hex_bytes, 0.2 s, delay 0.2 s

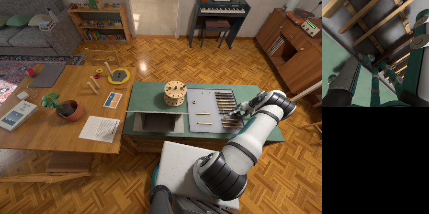R 667 908 482, -15 99 4, 4 -3 100, 14, tips 0 -15 147, 112 -36 129, 9 12 146, -9 12 146, -112 -36 130. Base. Camera 935, 0 86 51, 100 0 0

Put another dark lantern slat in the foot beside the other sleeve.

800800800800800800F5B80084B8018008008007D87D980082E7DB8048107FE810800800800
